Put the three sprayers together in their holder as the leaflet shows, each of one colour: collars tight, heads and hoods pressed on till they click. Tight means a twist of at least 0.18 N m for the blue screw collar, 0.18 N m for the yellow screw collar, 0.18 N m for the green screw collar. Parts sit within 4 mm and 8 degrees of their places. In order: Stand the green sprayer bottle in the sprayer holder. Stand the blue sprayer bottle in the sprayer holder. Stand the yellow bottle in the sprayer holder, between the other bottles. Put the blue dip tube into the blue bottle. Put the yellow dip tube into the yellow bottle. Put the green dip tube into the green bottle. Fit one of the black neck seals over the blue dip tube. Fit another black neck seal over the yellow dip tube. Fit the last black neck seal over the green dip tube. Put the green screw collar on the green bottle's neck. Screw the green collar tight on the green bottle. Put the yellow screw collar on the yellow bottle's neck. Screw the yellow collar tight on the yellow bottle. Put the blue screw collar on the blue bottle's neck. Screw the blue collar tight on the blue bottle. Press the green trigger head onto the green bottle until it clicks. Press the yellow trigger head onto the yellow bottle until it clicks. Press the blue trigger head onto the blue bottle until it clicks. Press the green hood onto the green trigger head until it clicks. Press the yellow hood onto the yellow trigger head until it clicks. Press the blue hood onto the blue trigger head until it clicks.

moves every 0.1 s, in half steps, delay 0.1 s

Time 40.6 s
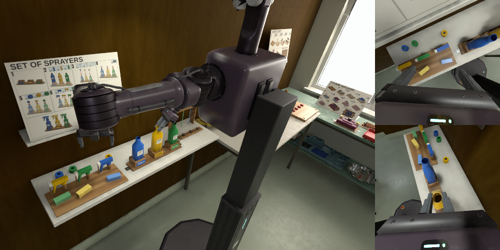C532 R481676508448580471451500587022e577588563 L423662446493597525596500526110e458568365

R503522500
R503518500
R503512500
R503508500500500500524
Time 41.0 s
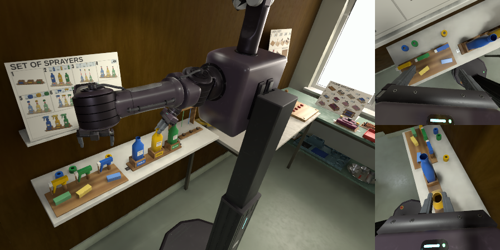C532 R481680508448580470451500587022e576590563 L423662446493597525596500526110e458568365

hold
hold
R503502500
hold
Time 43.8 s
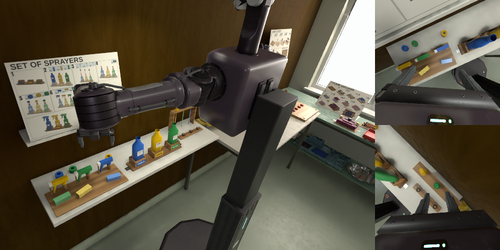C532 R528668601465594498497501600038e612571567 L423662446493597525596500526110e458569365

R519526536501508496500
R510520512
R504508501
hold
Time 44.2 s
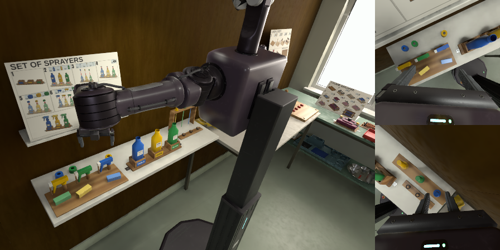C532 R531672606467594499500501600038e609572567 L423662446493597525596500526110e458568365

hold
hold
hold
hold
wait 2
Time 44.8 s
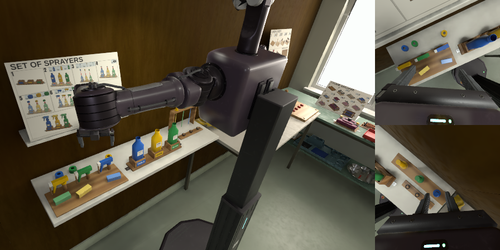C532 R531672606467594500500500600038e609572567 L423662446493597525596500526110e458568365

R498506496
R498516496501500499500
R498526496
R498530496
R498526496
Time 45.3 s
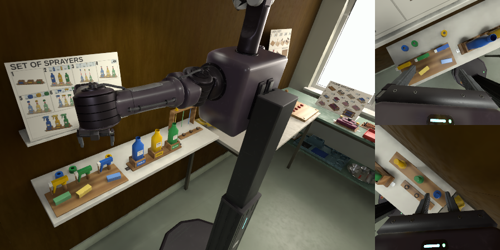C532 R530677605468595500500500600038e607574567 L423662446493597525596500526110e458568365

R499516499
R501508499
hold
R501498499
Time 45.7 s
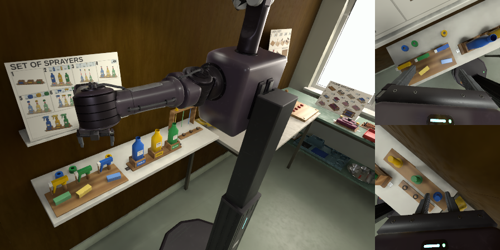C532 R529680605468595500500500600038e605576567 L423662446493597525596500526110e458568365

R501498499500500500462
hold
hold
hold
hold
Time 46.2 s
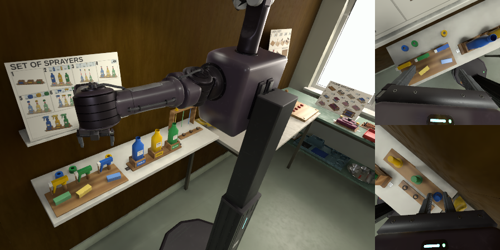C532 R529680605468595500500500600014e605576567 L423662446493597525596500526110e458568365

hold
R501496499
R501482499
R501464499
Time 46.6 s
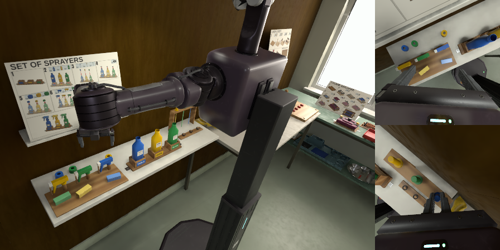C532 R529679605468595500500500600014e606575567 L423662446493597525596500526110e458568365

R504434498
R503410497e518462498
R501394499e515456498
R501390499
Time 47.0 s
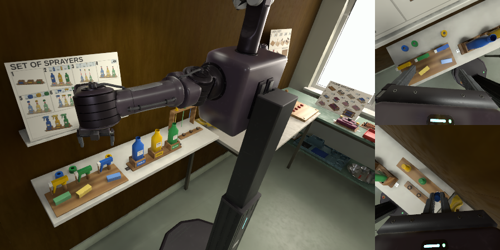C532 R529658605468595501500499600014e611567567 L423662446493597525596500526110e458568365

R501392499
R500398494
R495418479500496500500
R488436460500494500500
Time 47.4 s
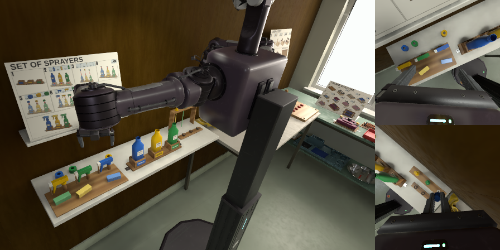C532 R529640603468595500499499600014e615561566 L423662446493597525596500526110e458568365

R478452432499488499500
R469462409499482499500e494482500
R464472397500482500500
R462478396499484501500
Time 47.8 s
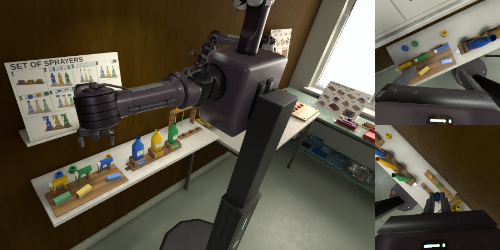C532 R522631586468595497488499599014e615558565 L423662446493597525596500526110e458569365

R464482397499486501500
R462484396500486500500
R462488396499486499500e458484508
R460490396497488500500
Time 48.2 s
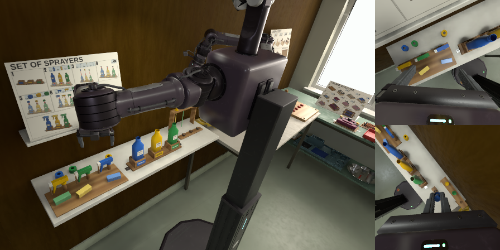C532 R514628563469595493478500597014e609556566 L423662446493597525596500526110e458568365

R455490397499488501500
R457492396500488500500
R455494397500488500500
R453496400499488501500e419486497
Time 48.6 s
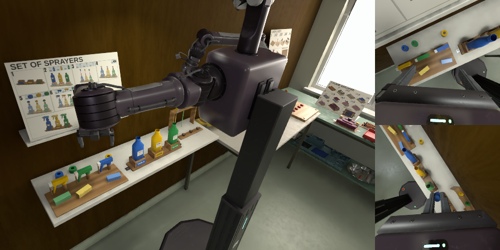C532 R502626537470595490468500595014e595554567 L423662446493597525596500526110e458568365

R451498402499488501500e412486490
R450498403500488500500e407492486
R446500405500488500500e403494479
R443502408499488501500e401496469
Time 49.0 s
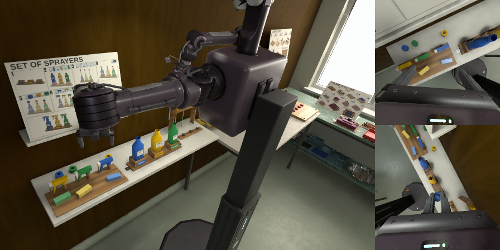C532 R491626519471595488461500592014e575552564 L423662446493597525596500526110e458568365

R441506411499488501500e402500462
R435508414499490501500e404498454
R431510418500490503500
R428512424501492501500
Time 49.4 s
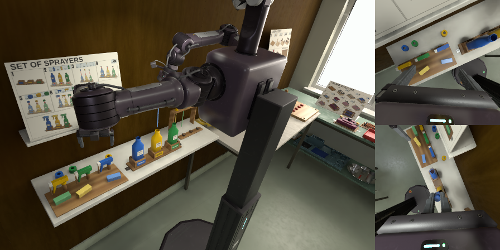C532 R476628500472595485453500588014e554551554 L423662446493597525596500526110e458568365

R427514431500494500500
R431516440499496501500
R447512460
R469508480
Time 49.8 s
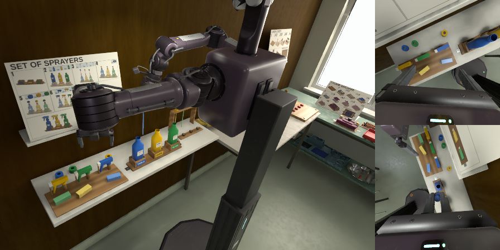C532 R461632486473595484450500587014e539554542 L423662445493597525596500526110e458568365

R488504492
R499500499
R501498501
hold
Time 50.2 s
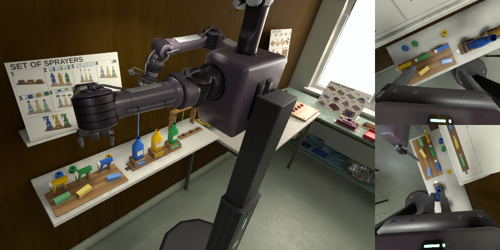C532 R459633486472595484450500587014e538554540 L423662446493597525596500526110e458568365

hold
hold
hold
R507498501
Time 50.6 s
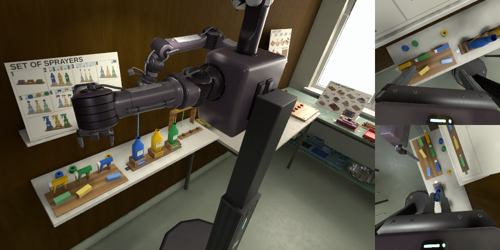C532 R459633485472595484450500587014e538554540 L423662446493596525596500526110e458568365

hold
hold
hold
hold
R504512501
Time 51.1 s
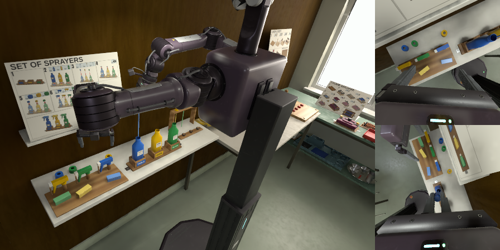C532 R459633486472595484450500587014e538554540 L423662446493597525596500526110e458568365

R506530503e497512500
R506552503e493520496
R504570501
R504584498
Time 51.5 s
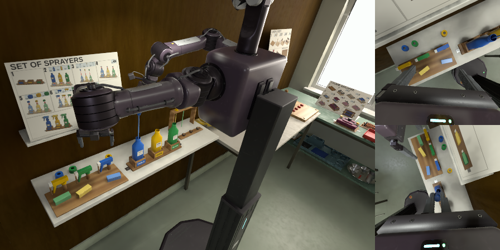C532 R459641486472595484450500587014e537559540 L423662446493596525596500526110e458568365

R504590498
R503592500
R504586501
R506564500e491534486
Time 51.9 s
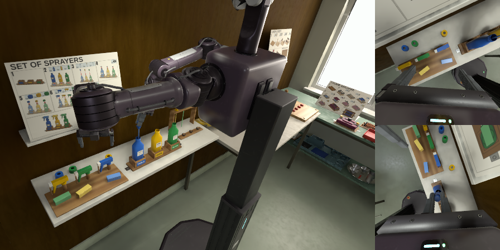C532 R459662486472595484450500587014e535571538 L423662446493597525596500526110e458568365

R506538500
R503518500
R503506500
R503500500
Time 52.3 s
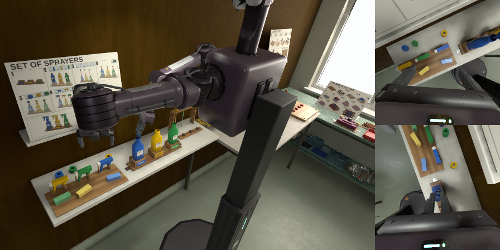C532 R459670486472595484450500587014e535574537 L423662446493597525596500526110e458568365

hold
hold
R503502500
R500504500
R500506500
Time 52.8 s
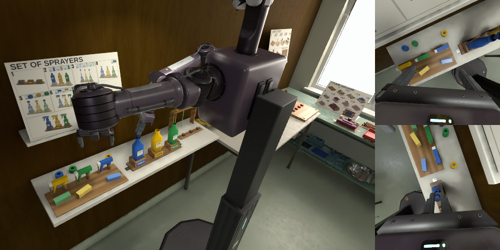C532 R459670486472595484450500587014e534574537 L423662446493597525596500526110e458568365

R503506500
R503508500
R504510501
R504510501
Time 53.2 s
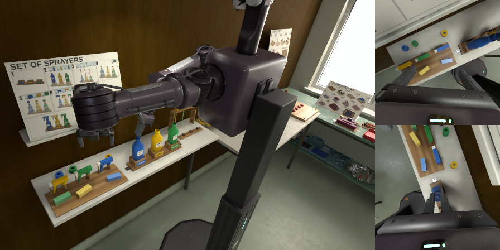C532 R459673486472595484450500587014e534576537 L423662446493597525596500526110e458568365

R503510500
R504510498
R503506500
hold
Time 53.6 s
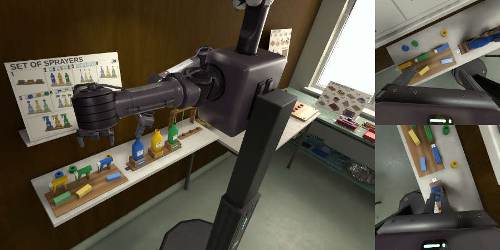C532 R459675486472595484450500587014e534577536 L423662446493597525596500526110e458568365

R504500501
hold
hold
R503500500500500500516
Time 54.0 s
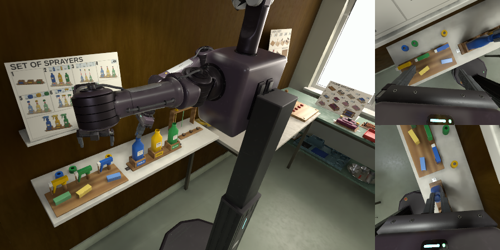C532 R459675486472595484450500587014e534577536 L423662446493597525596500526110e458568365

hold
hold
hold
hold
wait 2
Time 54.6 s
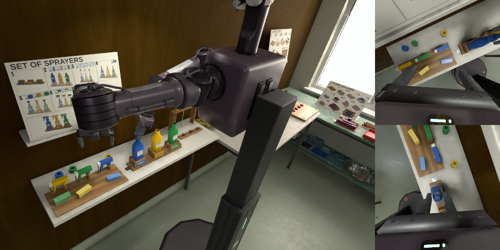C532 R459675486472595484450500587030e534577536 L423662446493597525596500526110e458568365

R507488501
R512478505
R531476520
R554480536e536482546
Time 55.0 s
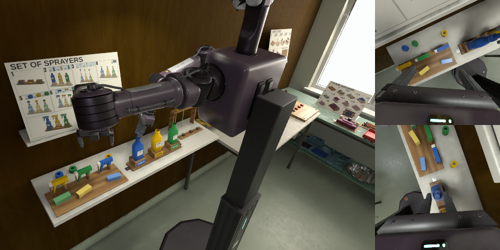C532 R462672487472595484450500587030e537575540 L423662445493596525596500526110e458568365

R569480552500504500500e548476557
R577480561500506500508e562476562 Le495500506
R577480570500508500500e571478562
R569480576500510500500e573478556
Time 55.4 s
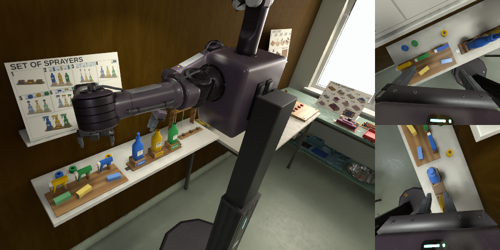C532 R477667501471594485454500589030e550569554 L423662446493596525596500526110e458568365

R565486580499512499500e575482549
R559484584500512500500
R554486589500512500500
R550490591500514500500
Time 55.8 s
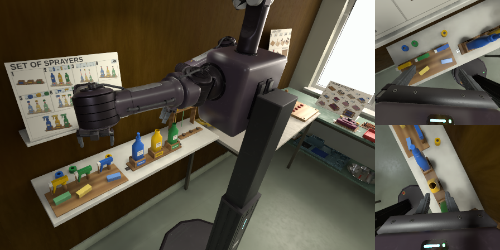C532 R490664519469594488463500593038e568566564 L423662446493596525596500526110e458568365

R544492594500514500500
R539494597500514500500e560488514
R536496600501516499500
R532498599500516500500
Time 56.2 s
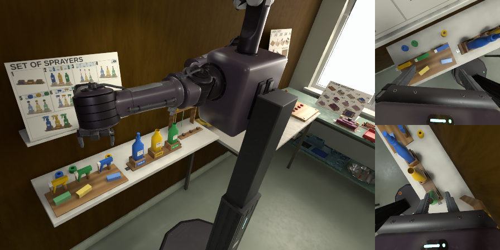C532 R498663541468594491473500596038e584564568 L423662446493597525596500526110e458568365

R530502600500516500500
R527504601500516500500
R525508601500518500500e521502500
R522514601500520500500e508504500
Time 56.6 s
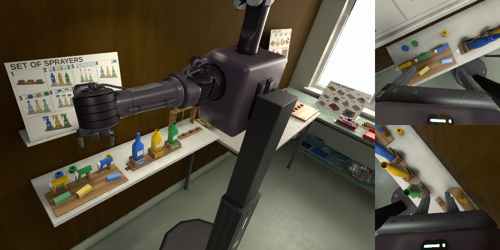C532 R503664563468594495486500599038e593564568 L423662446493597525596500526110e459569365

R517522594500520500500e500510500
R517530580501520501500
R512534552501514501500
R507526525
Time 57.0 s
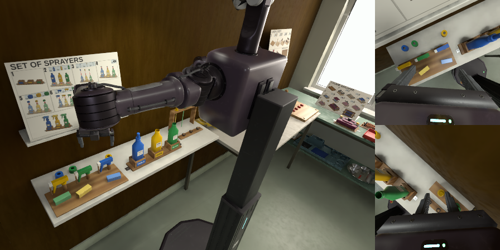C532 R506670580467594499499500600038e594567569 L423662446493597525596500526110e458568365

R503514506501502499500
hold
R501498499
hold
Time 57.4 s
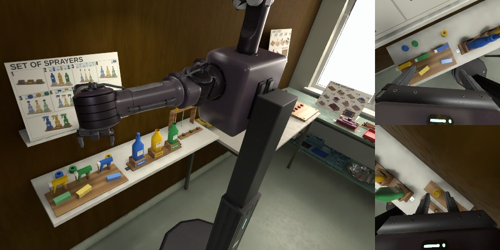C532 R506672581468595500500500600038e593568569 L423662446493596525596500526110e458568365

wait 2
R500506497
R498516496499500501500
R497526494
R497528497
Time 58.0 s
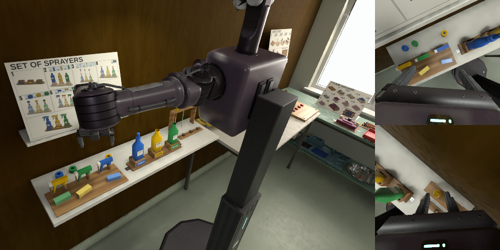C532 R505676581467595499500501600038e591570568 L423662446493597525596500526110e458568365

R499526499
R499518499
R500508500
hold
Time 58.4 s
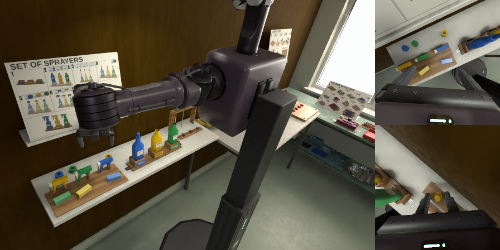C532 R504680581467595499500501600038e589573568 L423662446493597525596500526110e458568365

hold
R504498498500500500463
hold
hold
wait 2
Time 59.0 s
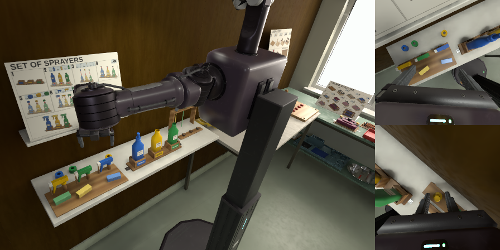C532 R504680581467595499500501600038e589573568 L423662446493597525596500526110e458568365

hold
hold
hold
R503496500
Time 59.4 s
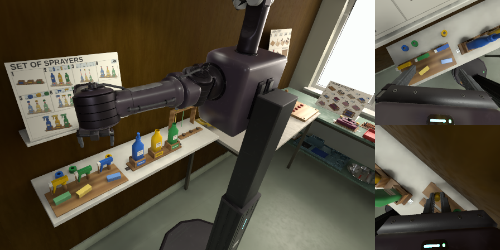C532 R504680581467595499500501600014e589573568 L423662446493597525596500526110e458568365

R503484500
R503466500
R503436500e509464502
R504410498
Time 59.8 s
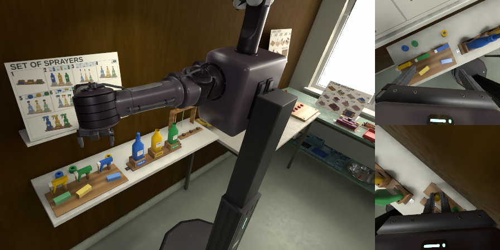C532 R504670581467594500500500600014e592568568 L423662446493597525596500526110e458568365

R503394500
R504392498500500500500
R503392500e513456495
R503398497e508456494
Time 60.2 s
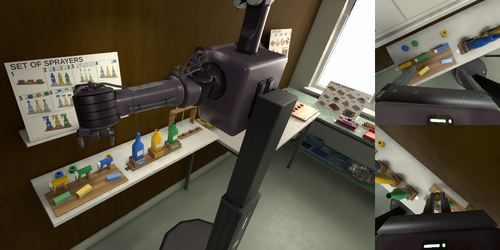C532 R505647581467594500500500600014e598558568 L423662446493597525596500526110e458568365

R496412483500498500500
R490430464500496500500
R483448436499492499500
R472456412500488500500
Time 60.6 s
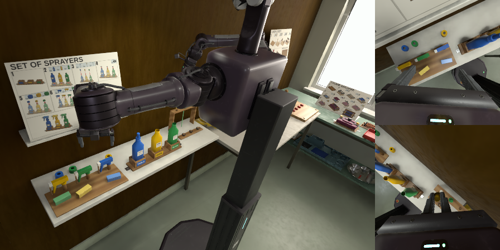C532 R501632570467594498496500600014e598552567 L423662446493597525596500526110e458568365

R470466400500488500500e463478496
R470474397500490500500e459478495
R469478394500490500500e452482494
R469482394500492500500e444488493
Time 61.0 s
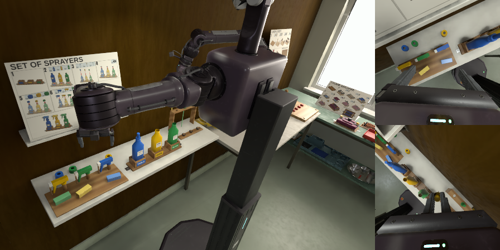C532 R495627550467594497489500599014e590548566 L423662446493597525596500526110e458568365

R470486397499492501500e440486489
R470492397499490501500
R470494397500490500500
R471502395500490500500
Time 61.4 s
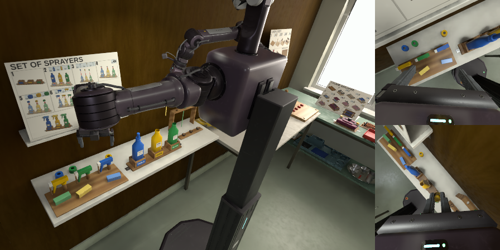C532 R487625525468595494481500598014e576545563 L423662446493597525596500526110e458568365

R473512399499488501500
R476520411499488501500e432504474
R485524443
R496522475500496500500
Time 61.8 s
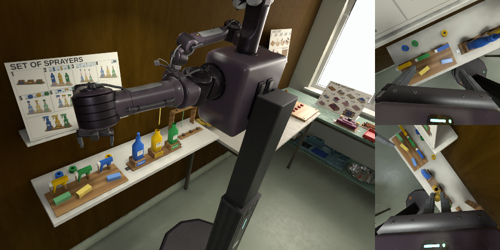C532 R482629509468594492475500597014e562546558 L423662445493596525596500526110e458568365

R501516493
R503506500
hold
R504500498
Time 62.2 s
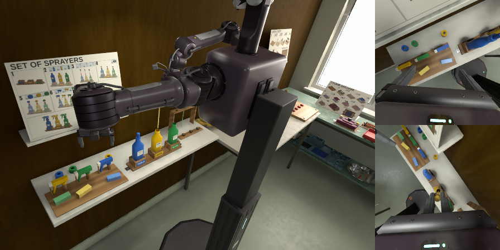C532 R481632508468594491474500597014e561547557 L423662446493597525597500526110e458568365

hold
hold
R501512499
R500530500497500500500
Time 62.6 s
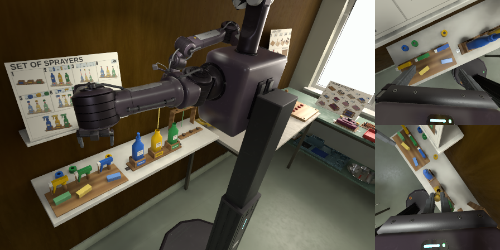C532 R481633508468594492474500597014e560548557 L423662446493596525596500526110e458568365

R500552500
R503570500
R504584498e483540498
R503590500
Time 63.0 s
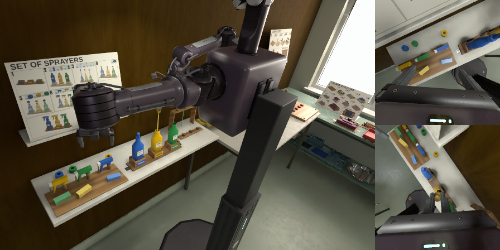C532 R481648508469594490474501597014e558556558 L423662446493597525596500526110e458568365

R504594501
R506588500
R506566500e484536494
R504540501
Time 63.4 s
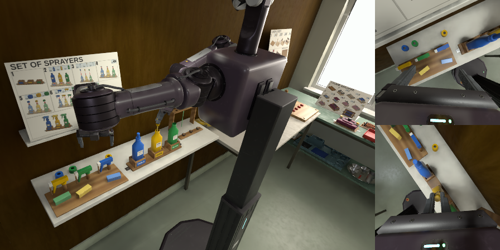C532 R481667507469594490474501597014e555566557 L423662446493596525596500526110e458568365

R503520500
R504508498
R503500500
hold
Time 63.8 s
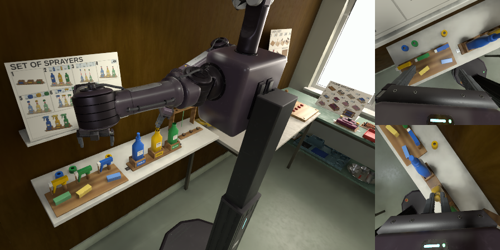C532 R481670507468594490474501597014e554568556 L423662446493597525596500526110e458568365

hold
R503502503
R503506503503500500500
R503506503
R503506500
